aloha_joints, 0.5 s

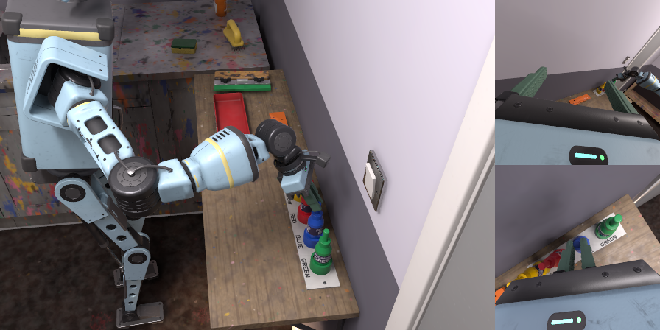R joints 69 72 -53 91 -120 74 44, 527 -560 1049, 45 -23 -86, -45 -89 0, 13. L joints 85 75 -55 126 91 -25 -165, 472 210 1313, 68 -73 -11, -72 -68 13, 110. Torso joints 505. Base. Camera 178 -1293 1898, 18 72 -68, 97 -24 0
[1.488, 1.315, -0.964, 2.194, 1.582, -0.430, -2.875, 1.00, 1.205, 1.265, -0.924, 1.586, -2.089, 1.293, 0.761, 0.12, 0.505, 0.000, 0.000, 0.000]

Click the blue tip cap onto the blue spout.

[1.484, 1.314, -0.966, 2.192, 1.583, -0.428, -2.877, 1.00, 1.192, 1.263, -0.929, 1.583, -2.095, 1.277, 0.766, 0.00, 0.505, 0.000, 0.000, 0.000]
